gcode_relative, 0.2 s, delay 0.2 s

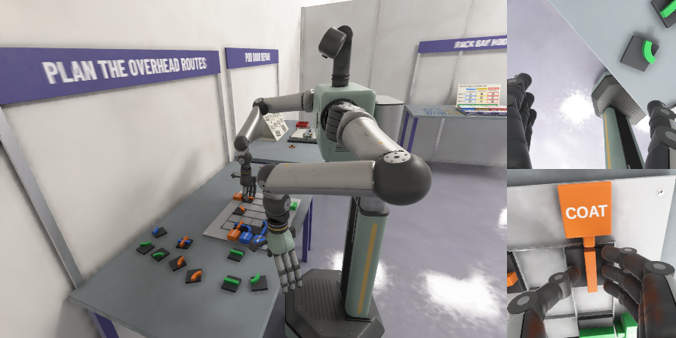R 470 -136 859, -1 -5 -100, -25 -97 5, 25, tips 0 -22 144, 23 20 147, 0 20 147, -23 21 147. L 276 462 962, -3 4 -100, 48 -88 -5, 126, tips 0 76 145, 23 -74 147, 0 -74 147, -23 -74 147. Base. Camera 253 1017 1550, 14 -90 -41, -99 -13 -6

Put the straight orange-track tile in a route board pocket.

T1 G91 G1 X-1.0 Y-7.4 Z14.0 A0.0 B0.0 C0.0 S27.8
T1 M100 (thumb) 0.0 4.1 0.0
